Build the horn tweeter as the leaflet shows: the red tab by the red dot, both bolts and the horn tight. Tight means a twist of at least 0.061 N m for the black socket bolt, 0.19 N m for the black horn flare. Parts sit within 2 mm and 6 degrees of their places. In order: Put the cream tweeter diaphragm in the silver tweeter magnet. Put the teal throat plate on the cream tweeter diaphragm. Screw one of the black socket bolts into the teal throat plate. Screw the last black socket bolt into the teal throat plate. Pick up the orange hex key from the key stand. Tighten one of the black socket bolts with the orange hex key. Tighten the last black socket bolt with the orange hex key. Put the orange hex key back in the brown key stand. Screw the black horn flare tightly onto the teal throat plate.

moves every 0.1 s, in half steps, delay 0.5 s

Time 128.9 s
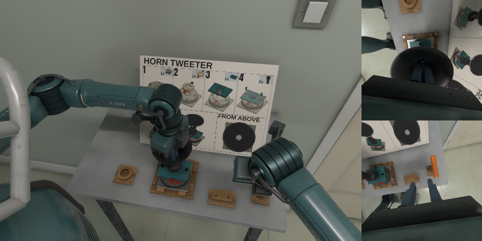C548 R532639326506593536599500484030e559598238 L482652351500600500550500587004e410604368

hold
hold
L500502500500546502500
L500500500500592502500
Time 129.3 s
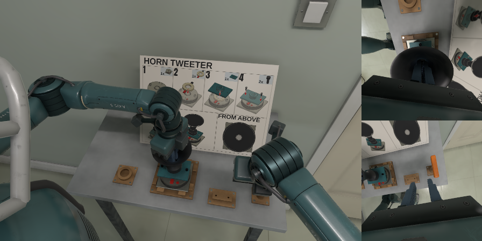C548 R532639326506593536599500484030e559598238 L482654351500600500550500586004e409605368

L500500500500614500500
L500500500500616500500
L500500500500614500500
L500500500500614500500
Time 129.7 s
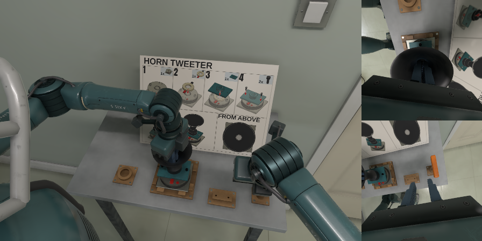C548 R532639326506593536599500484030e559598238 L482654350500600500560500580004e410605368

L500500500500616500500
L500500500500616500500
L500500500500616500500
L500500500500616500500
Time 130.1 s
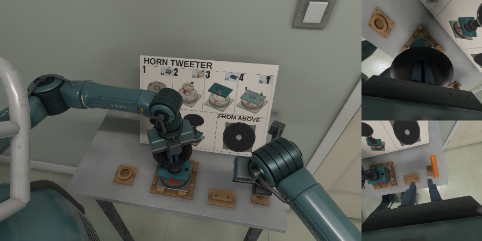C548 R532639326506593536599500484030e559598238 L482654350500600500599500511004e410603368

L500500500500616500500
L500500500500614500500
L500500500500614500500
L500500500500616500500
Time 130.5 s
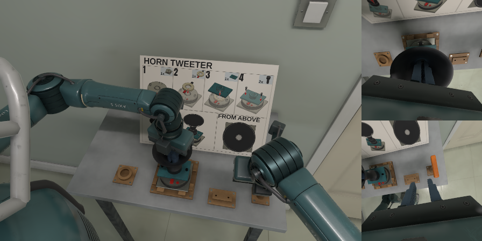C548 R532639326506593536599500484030e559598238 L482654350500600499575500434004e410602368

L500500500500616500500
L500500500500616500500
L500500500500616500500
L500500500500614500500
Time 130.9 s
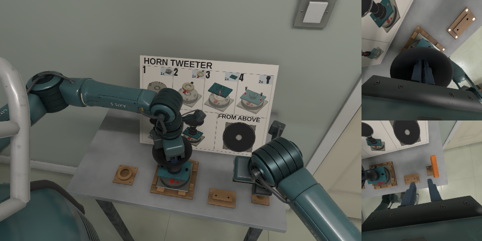C548 R532639326506593536599500484030e559598238 L482654350500600500501500400004e410601368

L500500500500616500500
L500500500500614500500
L500500500500614500500
L500500500500616500500
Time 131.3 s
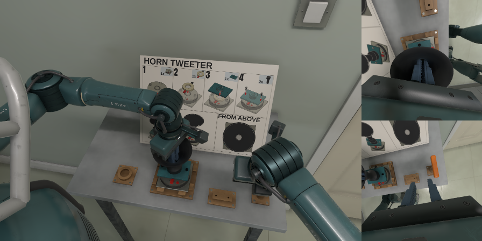C548 R532639326506593536599500484030e559598238 L482654350500600500427500432004e410600368

L500500500500616500500
L500500500500614500500
L500500500500614500500
L500500500500616500500
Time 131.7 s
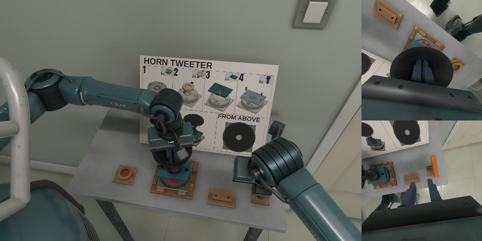C548 R532639326506593536599500484030e559598238 L482654350500600500400500508004e410600369

L500500500500616500500
L500500500500608500495
L500500500500568500500
L500500500500528500500
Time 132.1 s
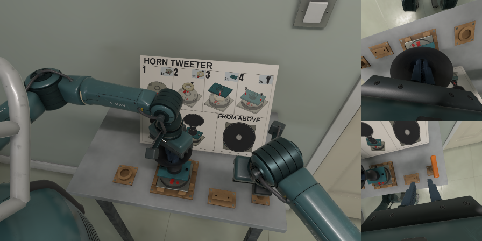C548 R532639326506593536599500484030e559598238 L482654350500600500439500579004e410599369

hold
hold
hold
L500494500
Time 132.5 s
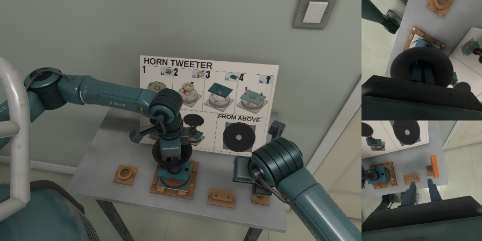C548 R532639326506593536599500484030e559598238 L482654350500600500505500600000e410599369

L500490500500492500500
L500490500500454500500
L500494500500412500500
L500496500500390500500
L500498500500386500500
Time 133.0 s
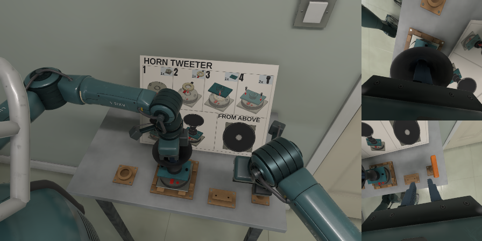C548 R532639326506593536599500484030e559598238 L482654350500600500507500600000e410599369

L500500500500384500500
L500500500500384500500
L500500500498384500500
L500500500498384500500
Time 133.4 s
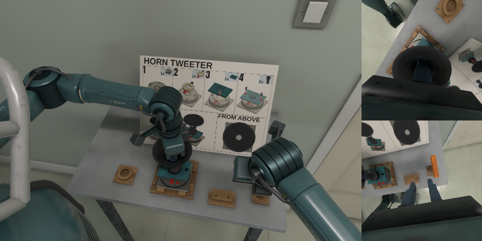C548 R532639326506593536599500484030e559598238 L482653350500600500456500590000e410598369

L500500502500384500500
L500500500500384500500
L500500500500384500500
L500500500500384500500
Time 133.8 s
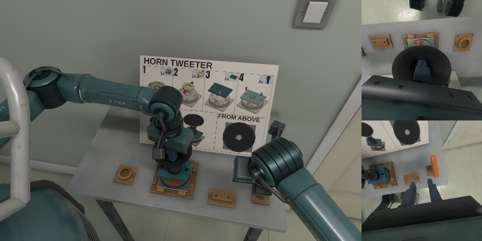C548 R532639326506593536599500484030e559598238 L482652350500600499404500528000e410598369

L500500500500386500500
L500500500500386500500
L500500500500384500500
L500500500500384500500
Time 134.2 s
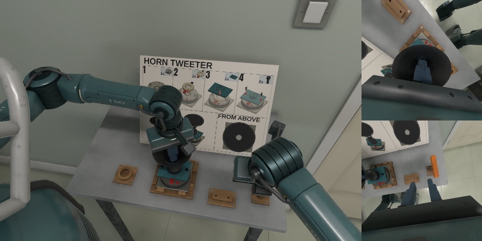C548 R532639326506593536599500484030e559598238 L482652350500600499415500448000e409599369

L500502500500384500500
L500502500500384500500
L500500500500384500500e504510498
L500500500500384500500
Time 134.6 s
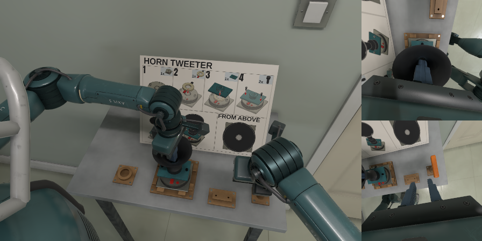C548 R532639326506593536599500484030e559598238 L482652351500600499481499402000e409599369

L500500500500386500500
L500500500500384500500
L500500498498384500500
L500500498498384500500
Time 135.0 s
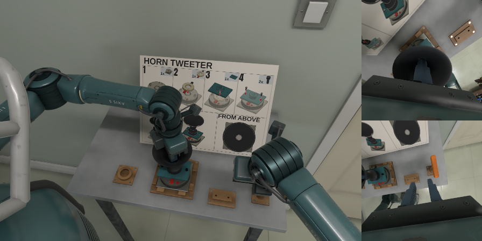C548 R532639326506593536599500484030e559598238 L482653351500600500560499420000e409600369

L500500500500386502500
L500500500500384502500
L500502500500384500500
L500504500500392500500
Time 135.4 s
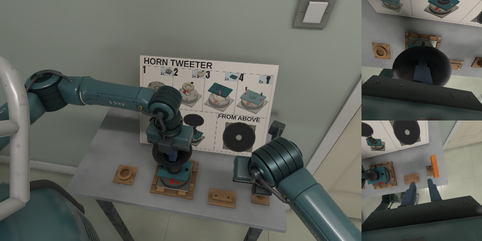C548 R532639326506593536599500484030e559598238 L482653350501600500600499491000e409601369

L500502500500432500500
L500500500500472500500
hold
hold
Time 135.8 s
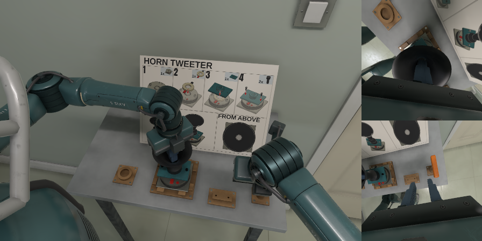C548 R532639326506593536599500484030e559598238 L482653350500600500574500567000e409602369

L500506500
L500510500500502500514
L500508500500504500512
L500502500500514500500
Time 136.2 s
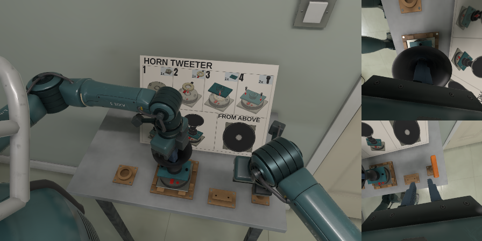C548 R532639326506593536599500484030e559598238 L482653350500600500549500587000e409602369

L500502500500552500500
L500502500500590500500
L500502500500612500500
L500502500500614500500
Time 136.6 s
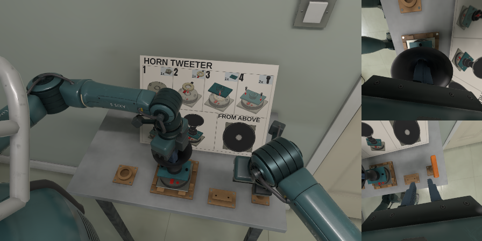C548 R532639326506593536599500484030e559598238 L482654350500600500551500586002e409603368

L500502500500614500500
L500502500500614500500
L500502500500616500500
L500502500500616500500
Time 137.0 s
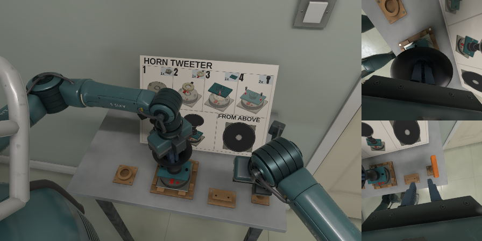C548 R532639326506593536599500484030e559598238 L482654350500600499588500547004e409602369

L500502500500616500500
L500502500500616500500
L500502500500616498500
L500502500500612498500
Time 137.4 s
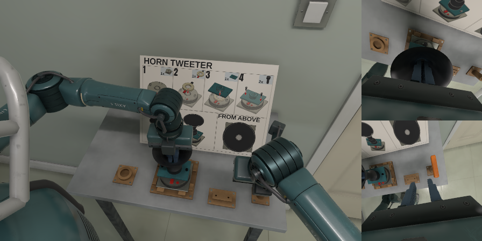C548 R532639326506593536599500484030e559598238 L482654350500600499594500467004e410601368

L500502500500614500500
L500502500500616500500
L498502500500616500500
L500502500500616500500
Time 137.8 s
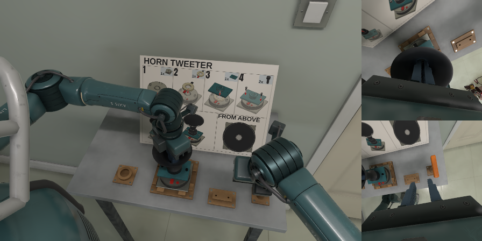C548 R532639326506593536599500484030e559598238 L482654350500600499540500408004e410600369

L500502500500614500500
L500502500500614500500
L500502500500614500500
L500502500500614500500
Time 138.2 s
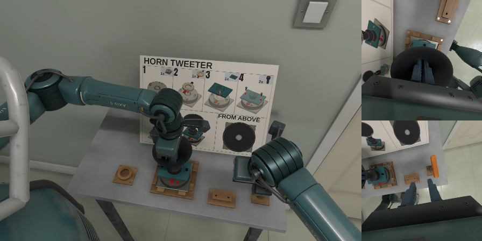C548 R532639326506593536599500484030e559598238 L482654350500600499459499409005e410600369

L500502502500616500500
L500502502500614500500
L500502500500614500500
L500502500500616500500
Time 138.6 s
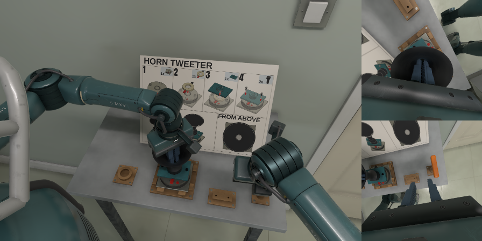C548 R532639326506593536599500484030e559598238 L482654350500600500405500468005e410599369

L500502500500614500500
L500502500500614500500
L500502500500616500500
L500502500500608500500
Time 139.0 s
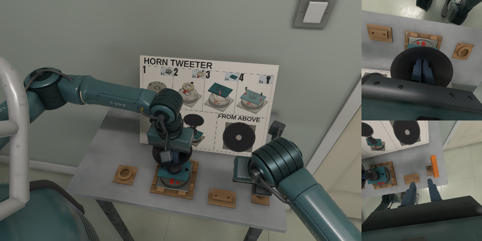C548 R532639326506593536599500484030e559598238 L482654350500600500413500549005e410599369

L500502500500568500500
hold
L500502500500504500500
L500502500500500500495
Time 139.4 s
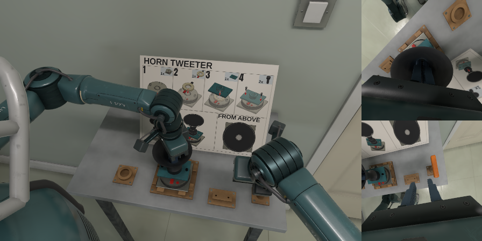C548 R532639326506593536599500484030e559598238 L482654350500600500477500597005e410598369

hold
hold
hold
hold
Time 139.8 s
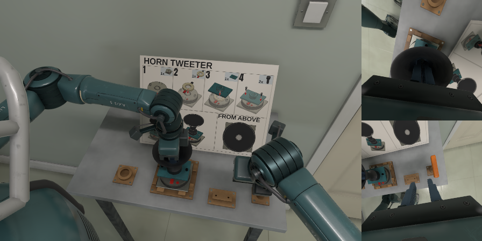C548 R532639326506593536599500484030e559598238 L482654350500600500507500600005e410598369

hold
L500494500
L500490500498492500500
L500490500500454500500
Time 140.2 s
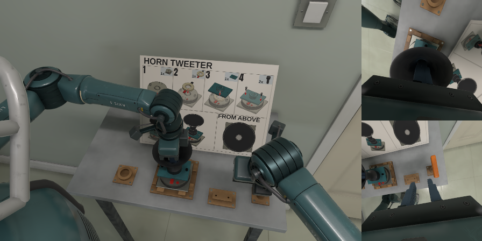C548 R532639326506593536599500484030e559598238 L482655350500600500507500600000e410598369

L500494502500412500500
L500496500500390500500
L500498500500384500500
L500500500500384500500
L500500500500384500500
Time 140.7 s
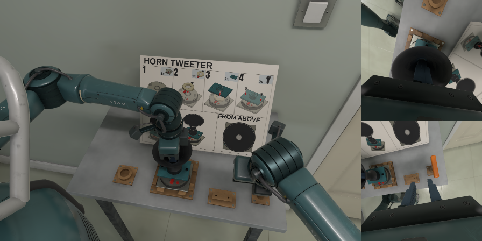C548 R532639326506593536599500484030e559598238 L482653350500600499494501600000e409598369

L500500500500384500500
L500500500500384500500
L500500500500384500500
L500500500500384500500
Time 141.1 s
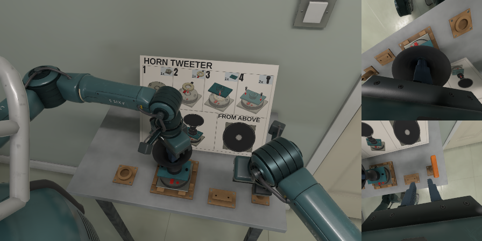C548 R532639326506593536599500484030e559598238 L482653350500600500424500565000e409598369

L500500500500384500500
L500502500500384500500
L500502500500386500500
L500500500500384500500
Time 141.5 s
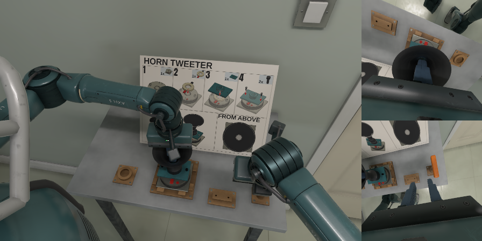C548 R532639326506593536599500484030e559598238 L482653350500600500401500487000e409598369

L500500500500384500500
L500500500500386500500
L500500500500384500500
L500500500500382500500
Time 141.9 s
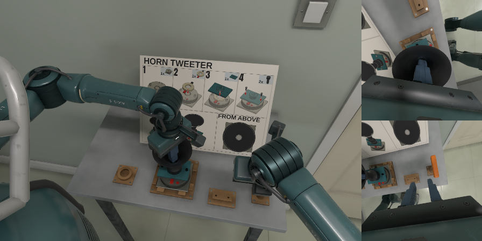C548 R532639326506593536599500484030e559598238 L482653350500600500443500418000e410598369

L500500500500386500500
L500500500500386500500
L500500500500384500500
L500500500500384500500
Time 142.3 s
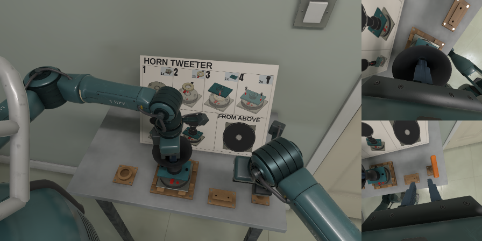C548 R532639326506593536599500484030e559598238 L482653350500600500523500403000e410598369

L500500500500384500500
L500500500500384500500
L500500500500384500500
L500500500500386500500
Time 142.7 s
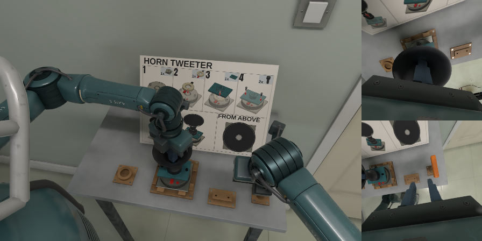C548 R532639326506593536599500484030e559598238 L482653351500600500587500451000e410599369

L500502500500384500500
L500504500500390500500
L500502500498432500500
L500500500498474500500
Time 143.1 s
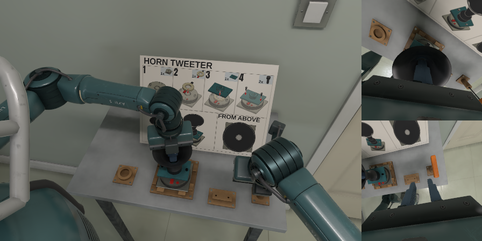C548 R532639326506593536599500484030e559598238 L482653351500600500595500532000e409599369

L500500500
hold
hold
L500504500
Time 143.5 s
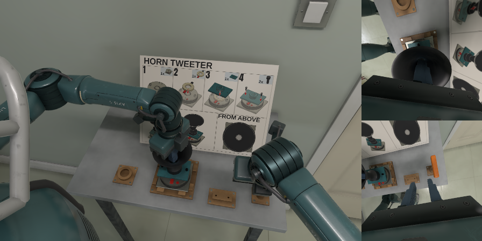C548 R532639326506593536599500484030e559598238 L482653351500600499552500586000e409599369

L500508500502500500514
L500508500502504500512
L500504500500514500500
L500504500500552500500
L500504500500590500500
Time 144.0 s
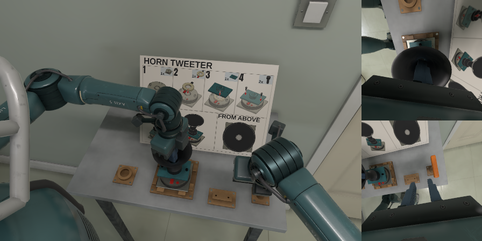C548 R532639326506593536599500484030e559598238 L482653351500600499550501587000e409600369

L500504500500612500500
L500504500500616500500
L500504500500616500500
L500504500500616500500
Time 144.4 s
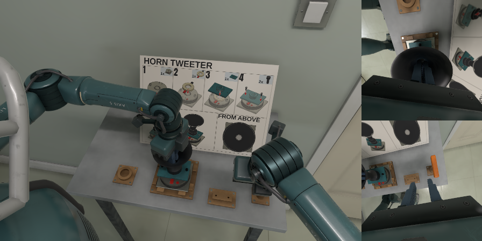C548 R532639326506593536599500484030e559598238 L482654351500600500557500582005e409600369

L500504500500616500500
L500504500500618500500
L500504500500618500500
L498504500500616500500
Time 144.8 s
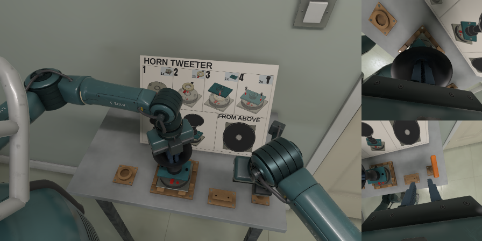C548 R532639326506593536599500484030e559598238 L482654351500600500598500519005e410599369

L498504500500616500500
L498504500500616500500
L498504500500618500500
L498504500500616500500
